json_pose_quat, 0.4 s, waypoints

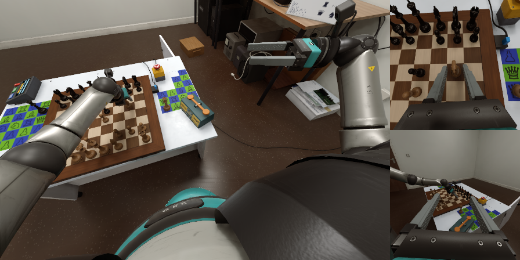R 370 -287 352, 48 87 -10, 87 -49 -11, 76. L 627 161 66, 59 5 -81, 7 -100 -1, 38. Camera 76 -22 545, 50 -16 -85, -32 -95 0
{"right": {"position": [0.370, -0.287, 0.352], "rotation": [0.371, -0.659, -0.344, -0.557], "gripper": 0.076}, "left": {"position": [0.627, 0.161, 0.066], "rotation": [0.014, -0.950, -0.032, -0.309], "gripper": 0.038}}

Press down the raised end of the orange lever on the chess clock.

{"right": {"position": [0.377, -0.262, 0.278], "rotation": [0.288, -0.753, -0.321, -0.497], "gripper": 0.018}, "left": {"position": [0.585, 0.159, 0.135], "rotation": [0.013, -0.953, -0.032, -0.301]}}
